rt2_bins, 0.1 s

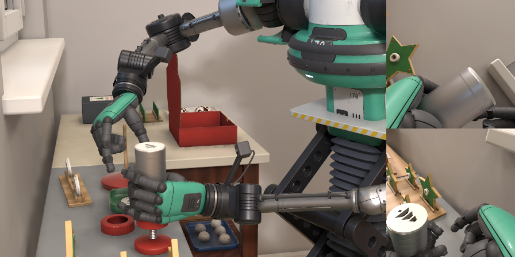R 494 -99 147, -4 50 -87, 98 19 6, 52, tips 16 1 125, 15 92 126, 6 43 74, -9 41 66, -22 39 60. L 513 -70 128, 54 -82 19, -82 -56 -10, 5, tips 22 -26 126, 25 -56 122, 6 -37 103, -10 -35 100, -28 -75 110. Camera 967 813 453, -54 -81 -24, -83 56 -1

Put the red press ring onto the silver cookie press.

0 129 123 117 109 125 137 117 128 128 128 128 128 128 128 128 128 128 128 128 128 128 128 128 128 128 128 128 128 255 128 128 128 128 128 128 128 128 128 128 128 128 128 128 128
